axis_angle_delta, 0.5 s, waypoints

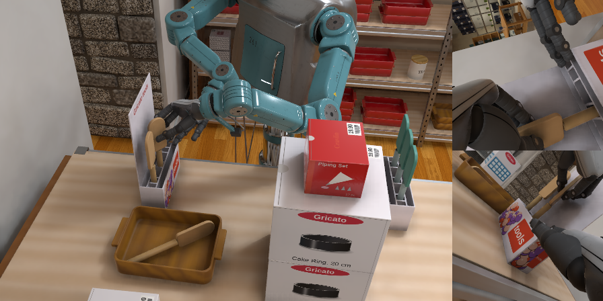R 510 155 1156, 41 4 -91, 88 27 40, 29, tips 56 104 74, 27 143 97, 4 153 102. L 652 236 1302, 86 -8 -50, 9 100 0, 1, tips 16 -38 124, 21 -54 126, 5 -54 125. Camera 1095 1087 2041, -47 -61 -64, -80 61 0

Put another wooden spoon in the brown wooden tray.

right position: -0.1 -0.2 -0.6; rotation: -0.30 0.95 -0.12 1.6; gripper: 1.5; thumb: 0.0 0.0 0.0; index: 0.0 -0.5 0.5; middle: 0.1 -0.6 0.6
left position: 0.1 0.0 3.2; gripper: 0.0; thumb: 0.5 -3.8 -2.2; index: -0.2 2.7 -1.5; middle: 0.0 1.3 -0.7
